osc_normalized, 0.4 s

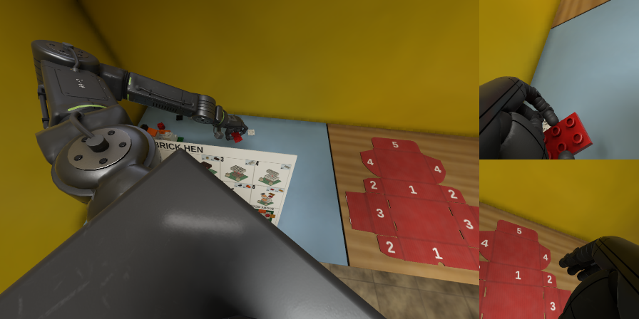R 461 -332 1262, 0 0 -100, 100 0 0, 81, tips 13 -10 103, 18 89 104, 3 90 105, -11 90 102, -24 88 86. L 401 312 945, -2 -7 -100, -94 35 -1, 17, tips 13 -18 91, 14 -58 91, 5 -38 54, -9 -36 48, -18 -35 44. Base. Head 40 61. Camera 102 43 1491, 36 31 -88, 65 -76 0

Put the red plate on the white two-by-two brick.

[0.000, 0.000, 0.000, 0.000, 0.000, 0.000, -1.00, 0.000, 0.000, 0.000, 0.000, 0.000, 0.000, 0.000, 0.000, 0.000, 0.000, 0.000, 0.000, 0.000, 0.000, 0.000, -0.266, 0.546, 0.086, -0.023, 0.006, 0.509, 0.96, 0.010, -0.005, -0.004, 0.001, -0.005, 0.006, 0.000, 0.000, 0.000, 0.000, 0.000, 0.000, 0.000, 0.000, 0.000, 0.000, 0.000, 0.000, 0.000, 0.000]
